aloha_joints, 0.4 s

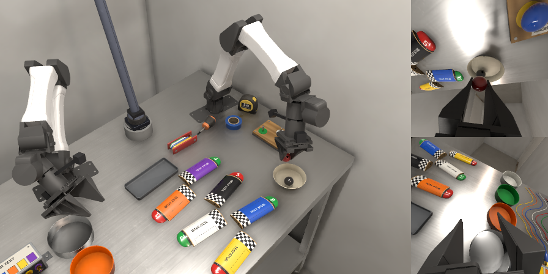R joints -31 -49 157 35 53 112, 300 -286 124, 73 27 -63, 60 -71 38, 72. L joints 1 19 90 52 77 -22, 454 275 84, 30 -22 -93, 44 90 -7, 29. Camera 944 -395 942, -58 42 -70, 60 80 0
[0.011, 0.334, 1.579, 0.912, 1.350, -0.391, 0.38, -0.542, -0.852, 2.736, 0.604, 0.917, 1.955, 0.96]

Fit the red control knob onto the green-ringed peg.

[-0.050, 0.272, 1.643, 0.897, 1.132, -0.032, 0.25, -0.102, -0.843, 2.643, 0.564, 1.175, 1.914, 0.86]
